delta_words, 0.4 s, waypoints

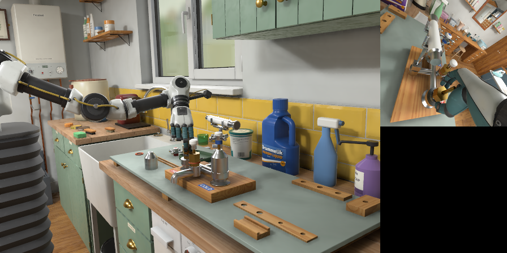R -20 265 1092, 0 100 0, 8 0 -100, 42, tips 15 18 124, 24 75 125, 6 75 125, -10 40 66, -22 39 59. Base. Camera 416, -1 18 98, 100 4 0

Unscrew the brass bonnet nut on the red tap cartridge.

R away 1 close 16t500510500i500490500m501495500r500500500l500500500 B500500500
